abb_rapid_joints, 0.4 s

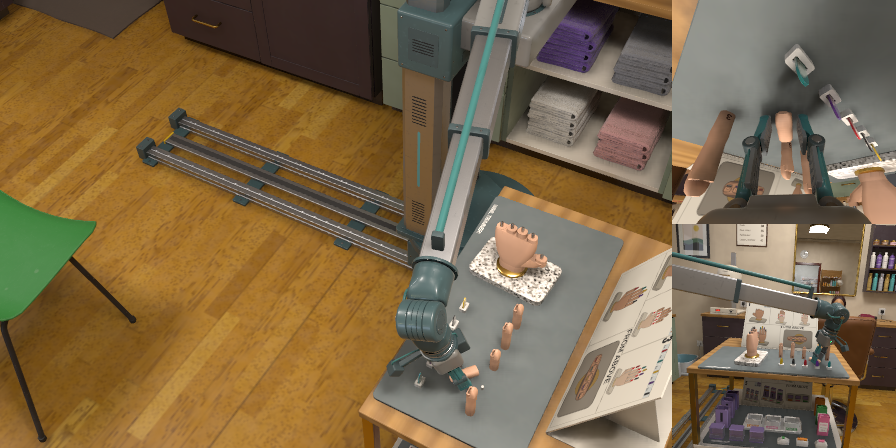R joints 75 80 234 264 17 -92 -125, 340 -855 808, 23 26 -94, -75 66 0, 33. Torso joints 694. Base. Camera 652 -1618 2165, -40 53 -75, 84 53 -7
MoveAbsJ [75.4,80.3,234.3,263.7,16.6,-91.7,-125.3], vmax, fine, tool0;
g_MoveTo 32.9;
Set_torso [693.6];
Set_base [0.0,0.0,0.0];

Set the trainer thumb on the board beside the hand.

g_MoveTo 0.0;
Set_base [-0.1,0.0,0.0];
